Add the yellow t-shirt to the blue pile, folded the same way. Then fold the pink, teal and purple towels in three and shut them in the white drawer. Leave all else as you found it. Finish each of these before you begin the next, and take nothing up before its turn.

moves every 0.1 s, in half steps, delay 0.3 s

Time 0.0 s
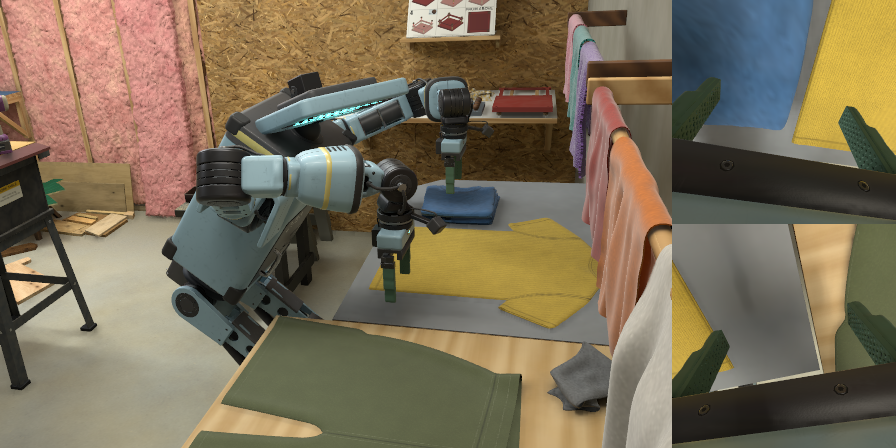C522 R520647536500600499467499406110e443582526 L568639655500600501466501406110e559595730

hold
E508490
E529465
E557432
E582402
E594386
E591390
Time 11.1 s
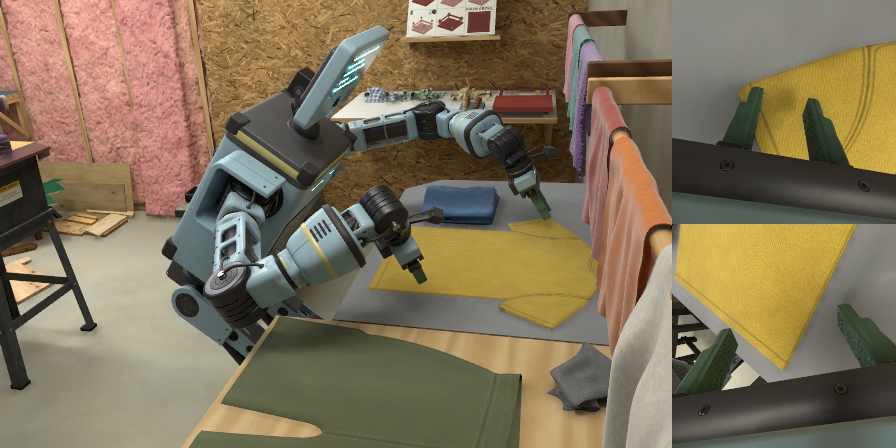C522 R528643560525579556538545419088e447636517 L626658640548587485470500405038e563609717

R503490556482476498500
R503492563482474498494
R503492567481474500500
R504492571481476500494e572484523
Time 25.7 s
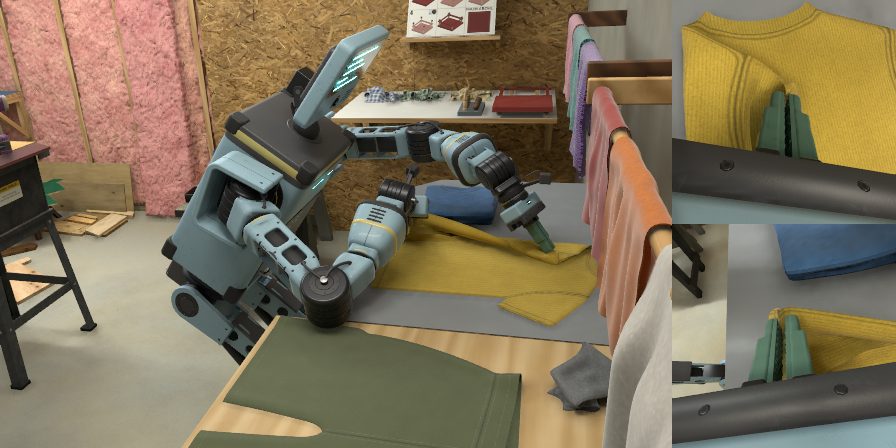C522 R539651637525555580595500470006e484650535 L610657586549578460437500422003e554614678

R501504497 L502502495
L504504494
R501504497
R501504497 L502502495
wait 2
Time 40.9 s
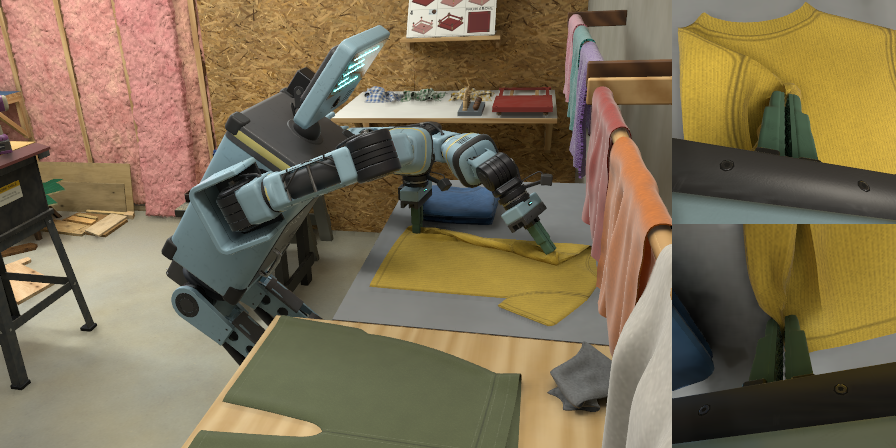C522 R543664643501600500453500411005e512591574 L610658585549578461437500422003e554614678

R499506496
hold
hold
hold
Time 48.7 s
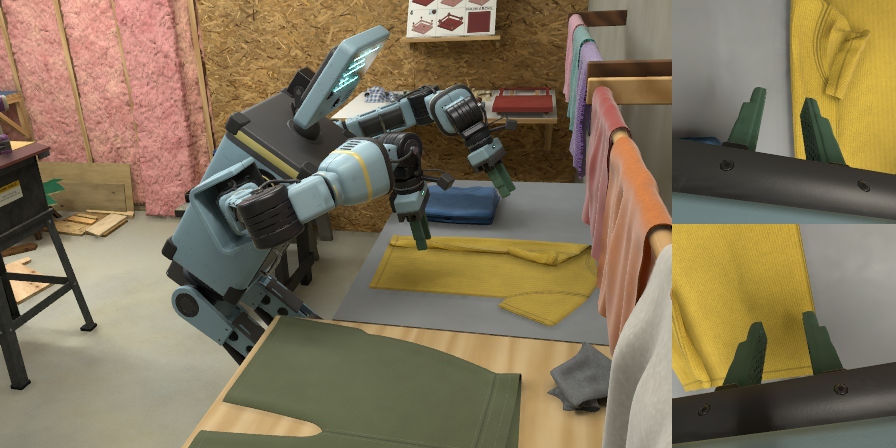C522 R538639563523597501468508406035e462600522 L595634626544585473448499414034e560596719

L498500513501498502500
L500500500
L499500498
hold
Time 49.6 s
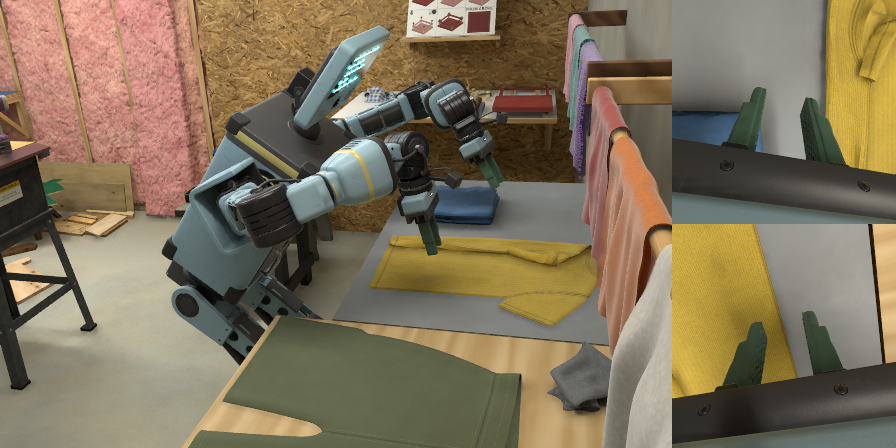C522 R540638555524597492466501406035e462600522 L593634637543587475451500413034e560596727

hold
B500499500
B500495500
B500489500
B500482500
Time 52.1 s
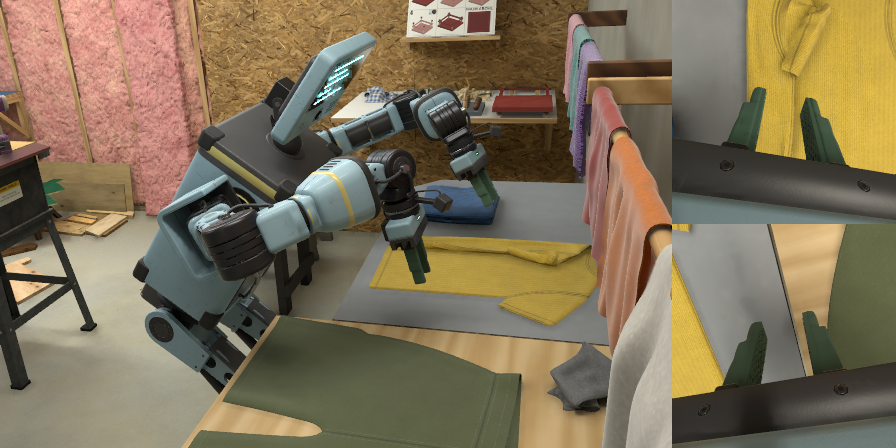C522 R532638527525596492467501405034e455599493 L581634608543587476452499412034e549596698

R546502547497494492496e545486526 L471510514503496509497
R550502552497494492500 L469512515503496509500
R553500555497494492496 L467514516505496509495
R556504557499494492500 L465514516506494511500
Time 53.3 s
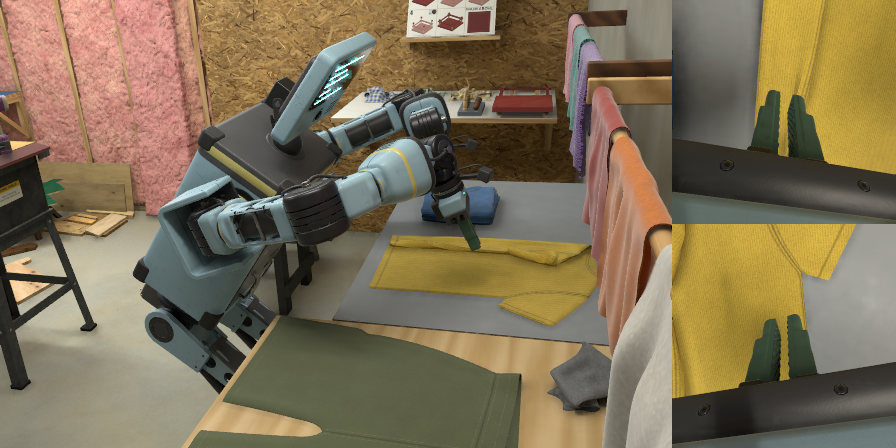C522 R568640563542590492481501402009e488596516 L559643619524596490462500407010e548596701

R560510557499494490500 L462520513506496511500
R559512553499494490500 L464520513506496511500
R558516551499492490500e533510556 L466520512504498511500
R558522550499492492500 L467520509502498512500
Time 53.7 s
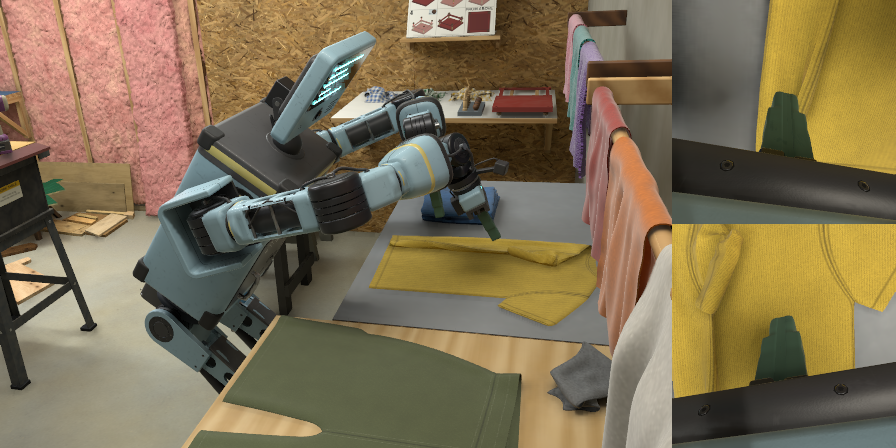C522 R580641574548587494486501401000e497598528 L552647622517598493466500406000e548597702

R555522548499494492500 L467520509503498509500
R552524545499494492500 L469520509503498509500
R548526540499494492500 L471520508503498509500
R544526535499494492500 L475518507503498509500
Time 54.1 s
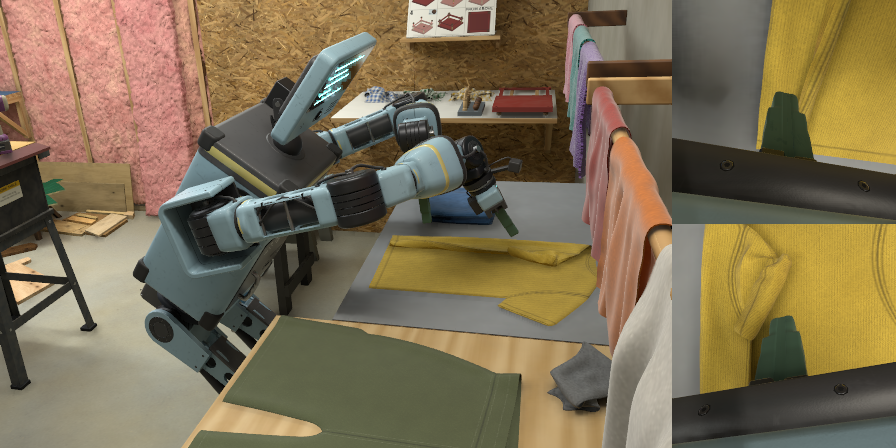C522 R594646587554584496492500400000e504602541 L543652624509600497468500405000e549599702

R541526532500496494500 L477518506503498508500e500500500
R536522530500496494500 L479516505503498508500e501502504
R530518525 L482512504
R517510513 L490508501501500504500
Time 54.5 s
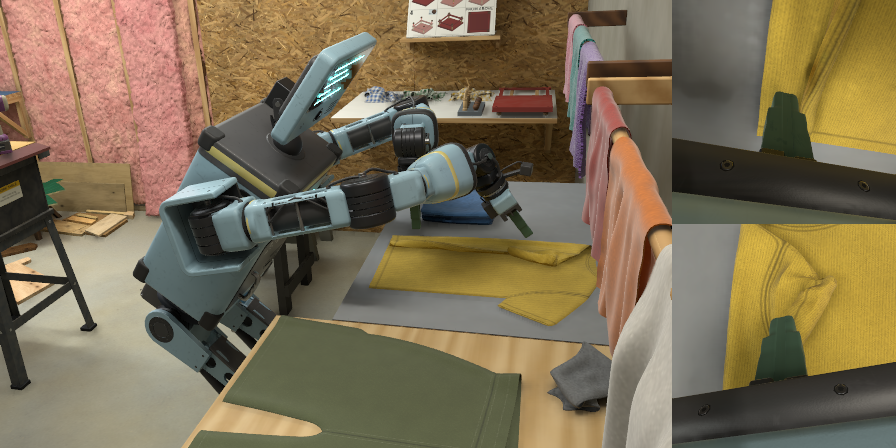C522 R603651594558581497495500400000e509608552 L538655626503600499469500405000e549601702

R506504504499498498500
hold
hold
R500508500 L500506500
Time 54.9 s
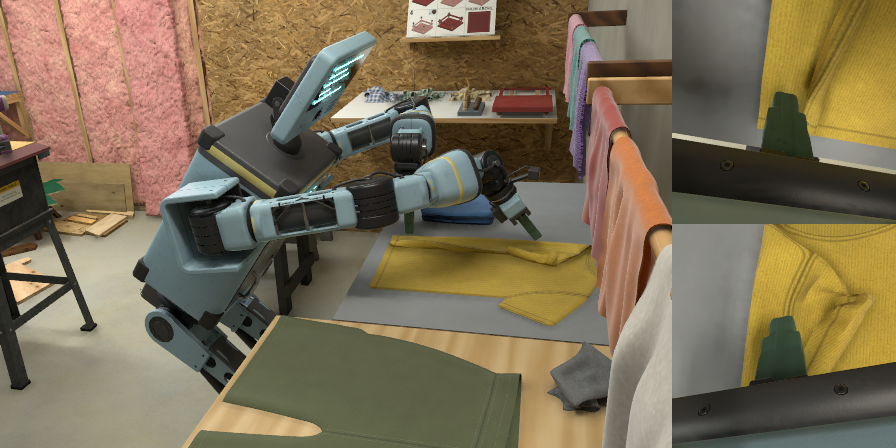C522 R608654598560580498497500400000e510610558 L535658627500600500470500405000e550602702

R499516498 L500512500
R499522496 L500516500498500501500
R499522496 L499516498
R499518496 L499512498
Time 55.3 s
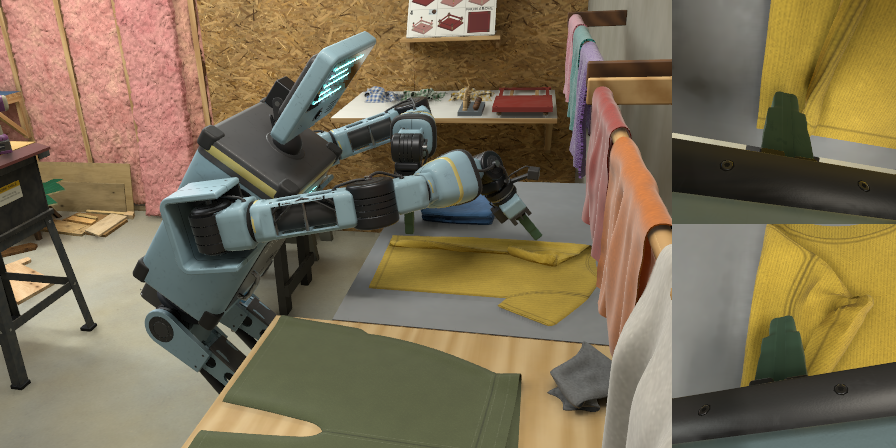C522 R608655598560580498498500400000e510611557 L535658626500600500470500405000e550602702

R495512493503502501500 L498508494
R492508488 L497504491
R488506485500500500500 L495502487
R486504477e494490470 L493502481
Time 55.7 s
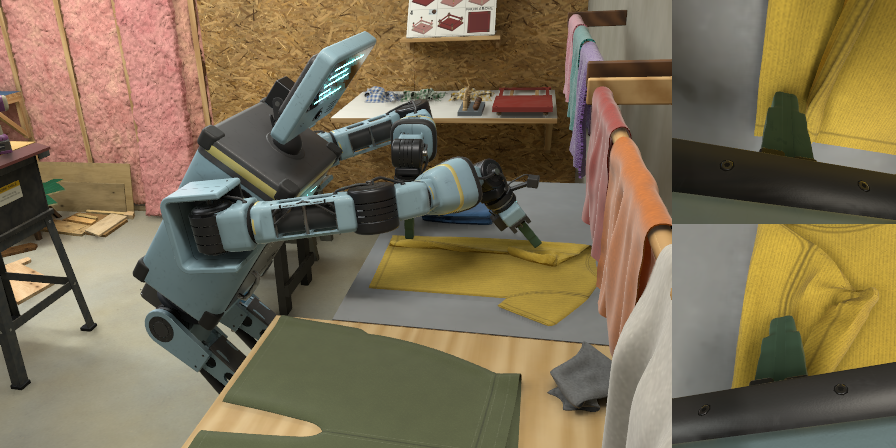C522 R607659597560580498497500400000e510613555 L535661626500600500470499405000e550604702

R482502474 L493502475
R481500471 L493500473
R482502472501502502500 L491500475
R484502472501506502500 L492500477
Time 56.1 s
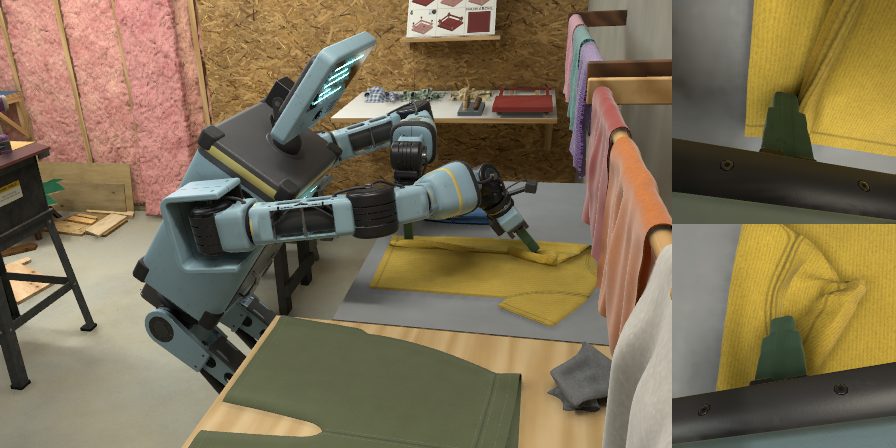C522 R604660593560580498497500400000e509612549 L534662622500600500470500405000e551604697

R484502474501508502500 L493500479
R486502471499510504500 L495500479
R484502472499510504500 L495502479
R484502474501510504500 L493502481e499494479
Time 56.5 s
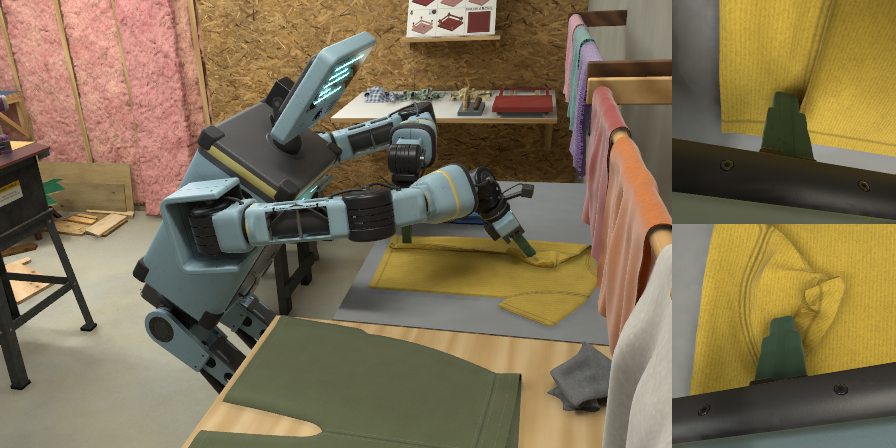C522 R601661587560580497494501400000e507611542 L532662617500600500470500405000e551604692

R486502473501510504500 L493500481e498490484
R487500475501510502500e493488486 L494500483
R487502475499510503500 L494500483
R488500477499508504500 L494500483
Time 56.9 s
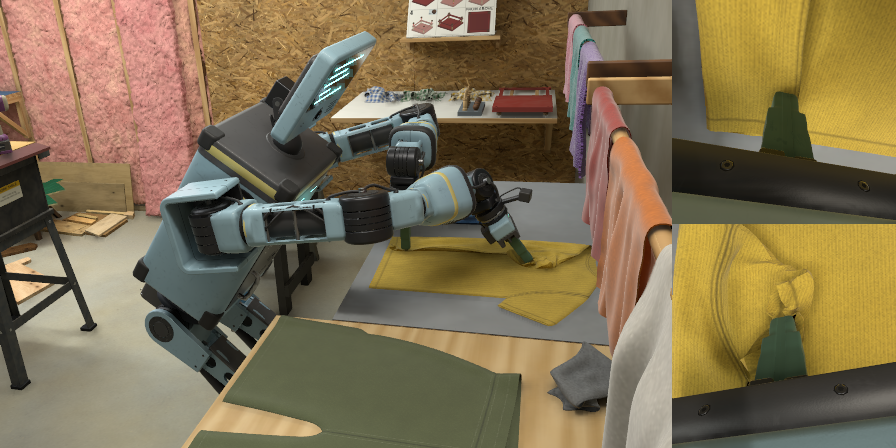C522 R598661581557582493487501401000e505610538 L531662613500600500470500405000e551603687

R488502477501508504500 L496500482
R490500478501508502500 L497500484
R491500482501506502500 L495500487
R492500484501506502500 L497500491
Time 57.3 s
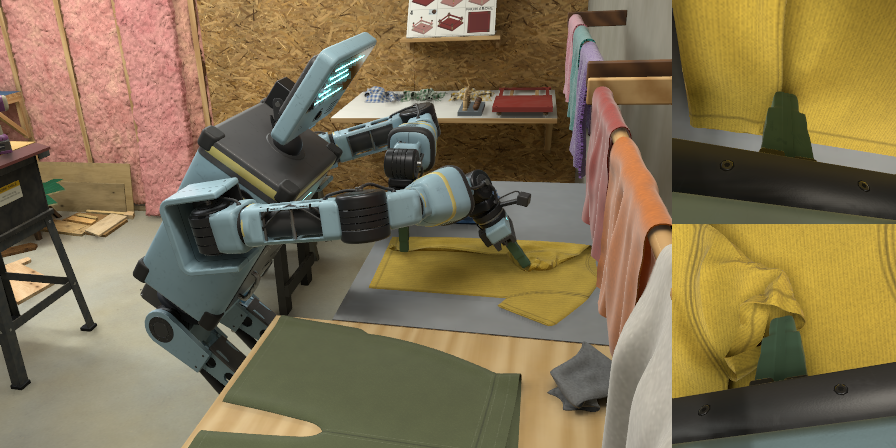C522 R595661576555583489480500402000e504609535 L530662609500600500470500405000e551603683

R493500486 L497500491
R497500492498502501500
R499500498
hold
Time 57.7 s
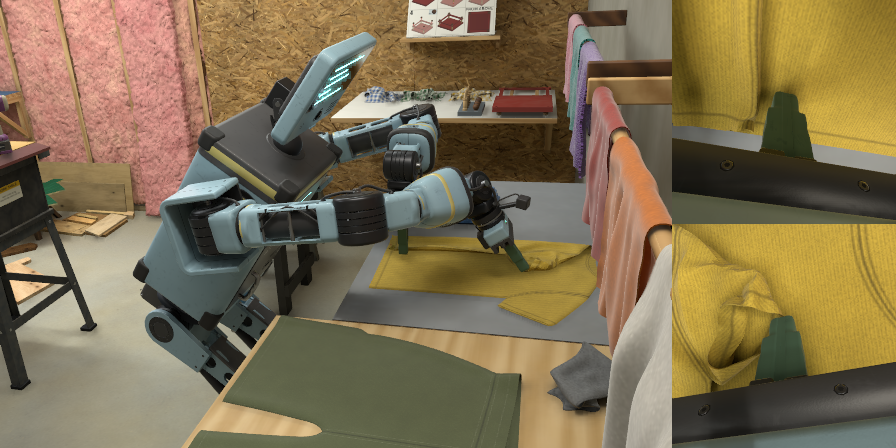C522 R593661572553584487475501403000e502608533 L529662606500600500470500405000e551603681

hold
hold
R496486478503510501510 L493488486500500500510
R494470458503518503515 L487474470500500500515
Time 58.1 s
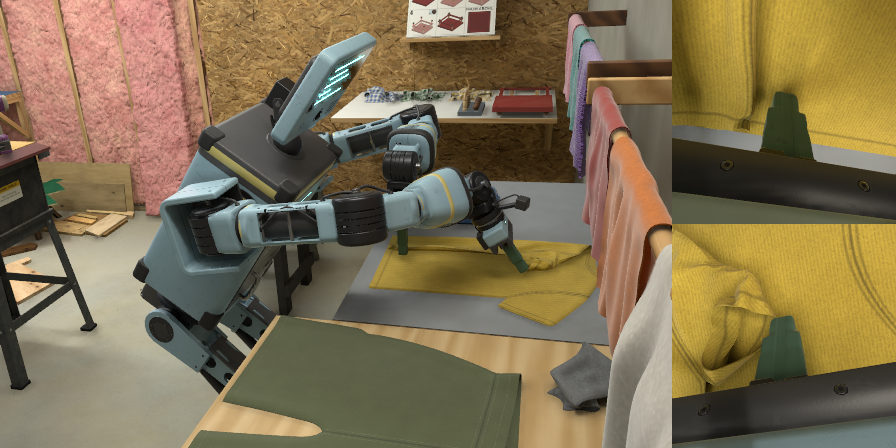C522 R592661572553584486475500403000e502608533 L529662606500600500470499405000e551603680

R491462438501524504500 L481468458
R490466429501528504511e486476484 L478470450499500498508
R491476420501532504500e486480484 L474480444
R493488413501532504505e490494482 L472492440500500500505
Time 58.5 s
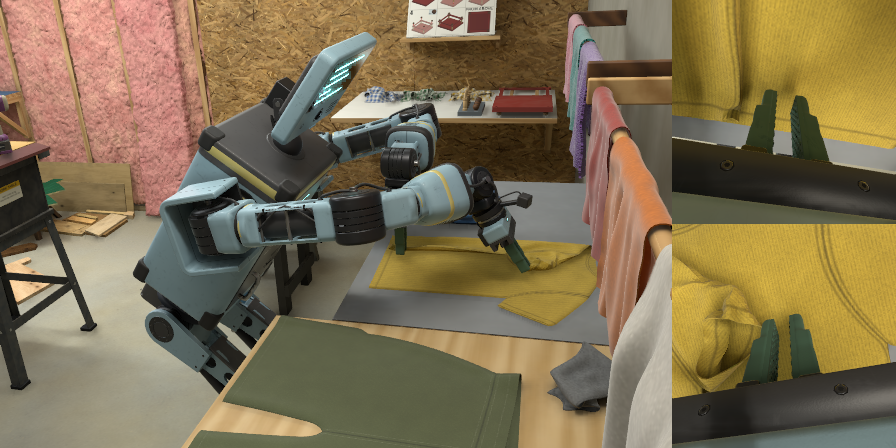C522 R591656564550585481464501407015e501606531 L526658601500600500470500405015e550601675

R494502411501530502500e491504480 L471500436
R496502410500530500505e489502481 L472502433500498500505
R495514413501528502500e490508482 L471510436
R499514418501524502503 L472510440500498500503
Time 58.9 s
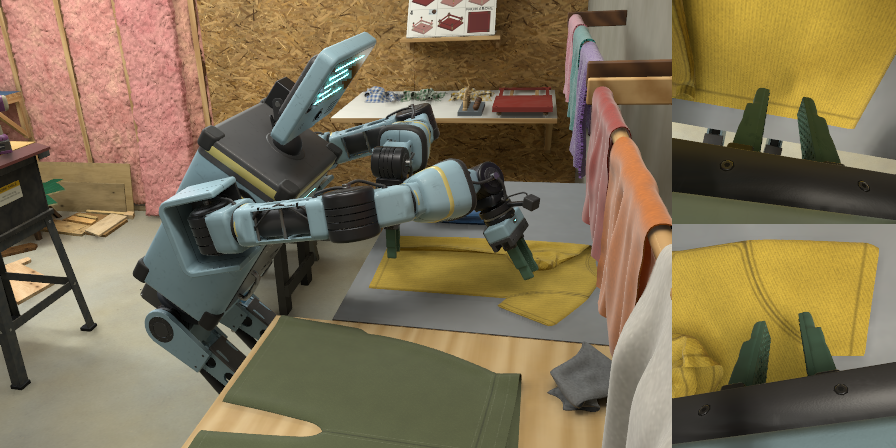C522 R590653545542586472443501418028e498604526 L520655588500600500470500405028e546598661

R501520430501520502500 L475514447
R499520443500516500500 L480516456
R499512466500510500500 L489512474
R500504489
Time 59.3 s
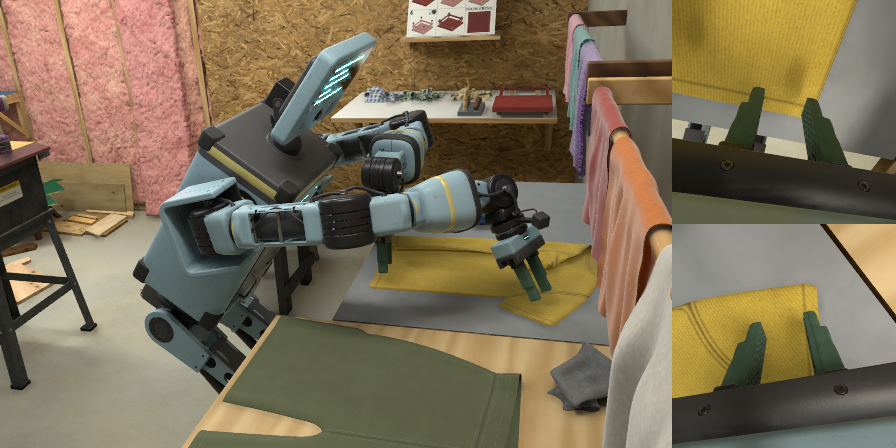C522 R589656528535587465429500429036e497606524 L514657575500600501471501404036e540600647

hold
hold
hold
hold
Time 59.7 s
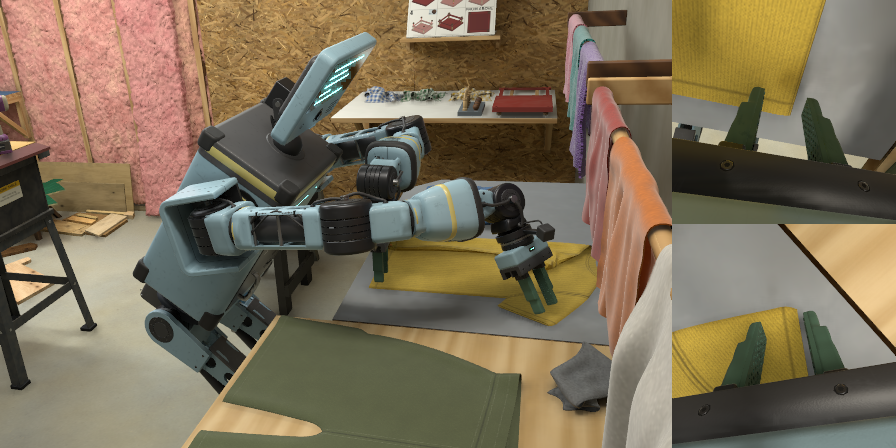C522 R589658524533587464426500433036e497608523 L513659572500600500471500404036e539601644

R498506501 L500506500
R497518503 L500518500
R497526503 L498526501
R499526503 L497524499
R500518500 L500518500
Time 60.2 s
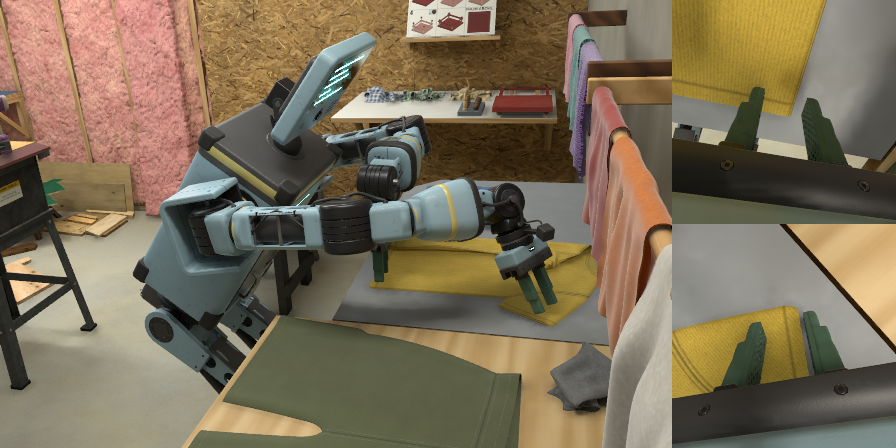C522 R588660524533587464426500433036e496608523 L513661572500600500471500404036e539602644

R500512500 L500512500
R502508499 L500508500
R501508497 L500506500
hold
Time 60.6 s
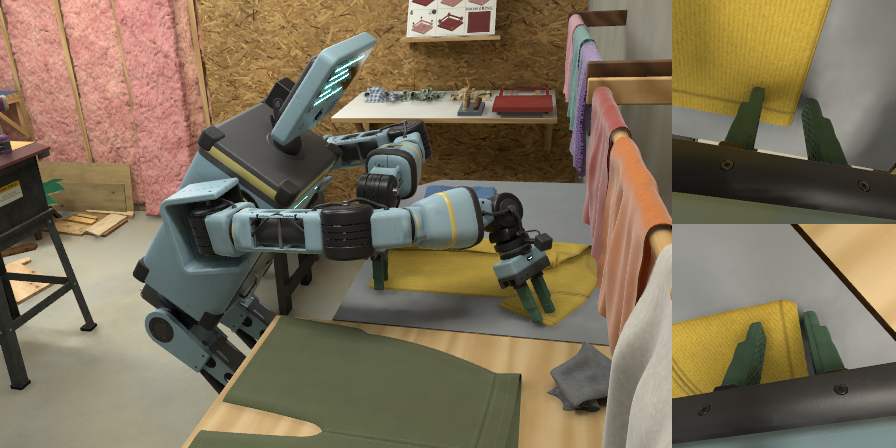C522 R588664524534587464426500433036e496610522 L513664572500600500471500404036e539605644

hold
R502508499498500501495 L500506500500500500495
hold
R502508499501500502494 L501506502500500500490
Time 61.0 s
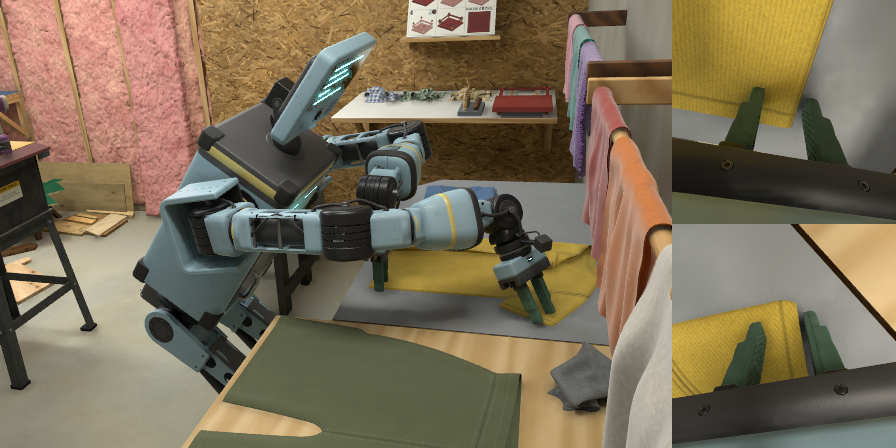C522 R588664524534587464426501433036e496611522 L513665572500600500471500404036e539605644

hold
R502508499499500503493 L503506501498500501493
hold
R502510499501500502495 L503506501500500500495
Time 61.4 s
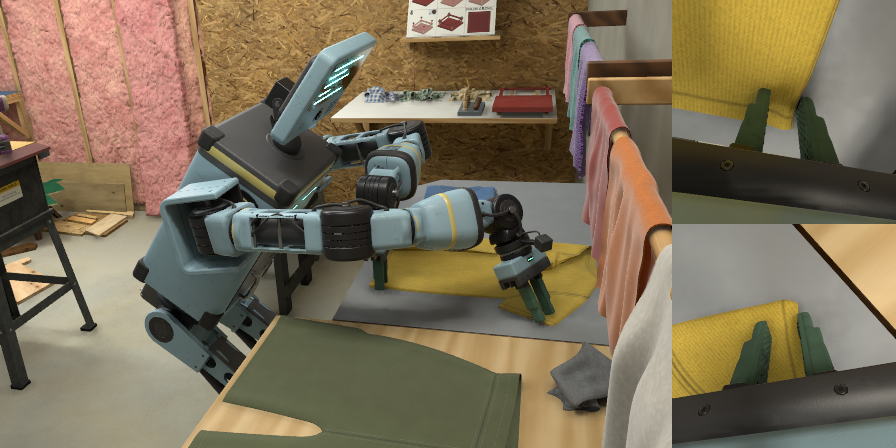C522 R589664524534587464426501432027e497611522 L513665572501600500471500404026e539605644

R503510501 L503506501
R502510499501502502496 L501506502500500500496
R503510501
R502510499499500503497 L503506501500500500497
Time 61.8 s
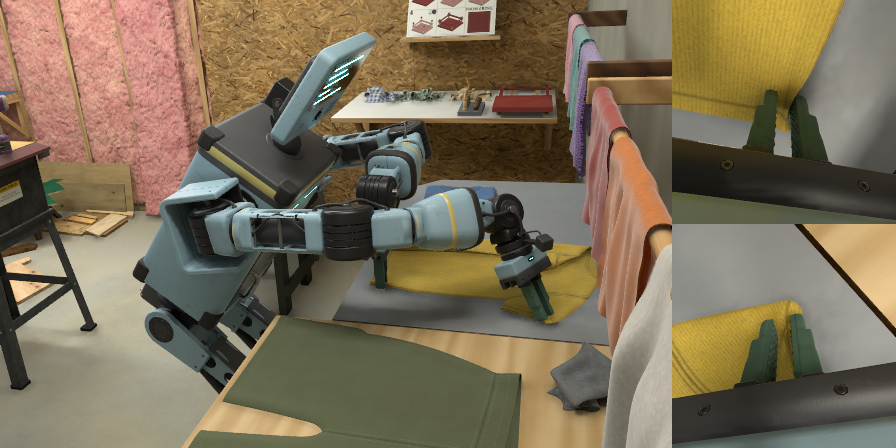C522 R589664525534587464426501432014e497611523 L513665572501600500471500404014e539605644

R502510499 L503506503
R502510499500500500495
R503510501 L503506503501500502495
R503510501501500502500
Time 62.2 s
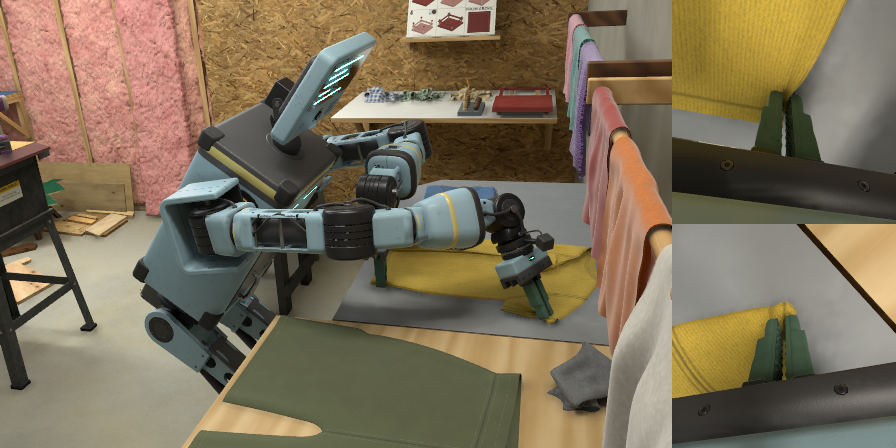C522 R590664525534587463426500433006e498611524 L513665573501600500471500404006e540605645

hold
hold
hold
hold
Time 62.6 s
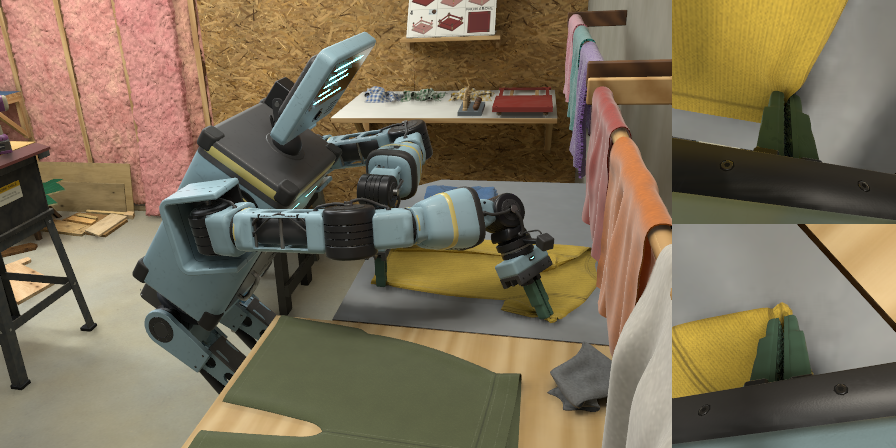C522 R590664525534587463426500433004e498611524 L513665573500600500471500404004e540605645

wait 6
R501500504500496500500 L503502501
R503490508500492500500 L501498504
R505478509500492500500 L501494504498500501500
R503472509500492500500 L501492504
R504470511500490500500 L501490504
R504470511500488500500 L501488504
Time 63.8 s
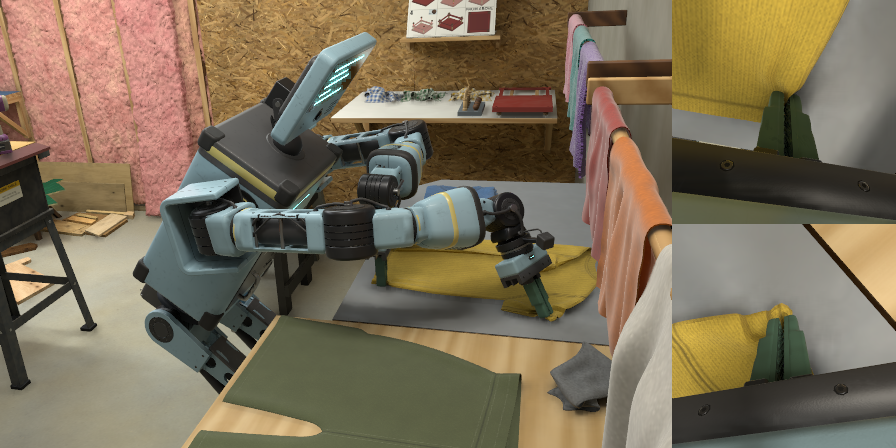C522 R590662526535587464429500430004e497610524 L513664573500600500471500404003e540604646

R505468515500488500500 L502486506498500501500
R506466517497488499500 L502488506
R507466521497488499500 L503488508498500501500
R506466523499488498500 L501486508
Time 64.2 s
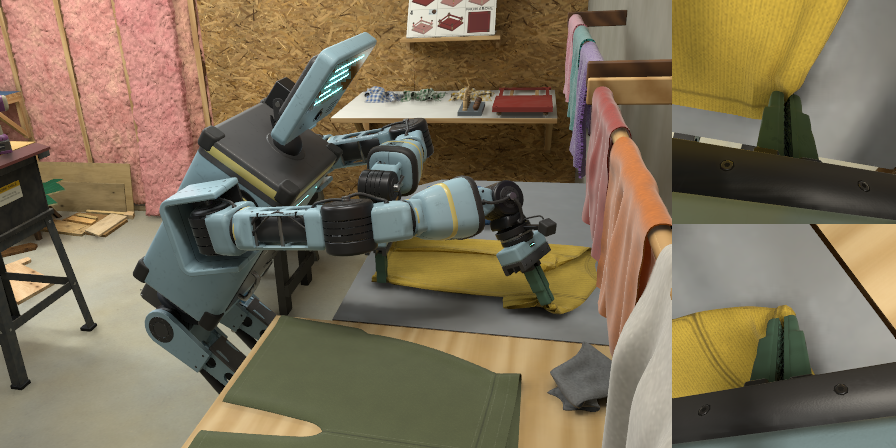C522 R591655529538587468435500424004e497607524 L514662574500600499472499404003e541603647

R507464525499486498500e503478509 L501486508498500501500
R508464529500486500500 L503486509
R511466530500486500500 L504488511498500501500
R511468532499484498500 L504488511498500501500
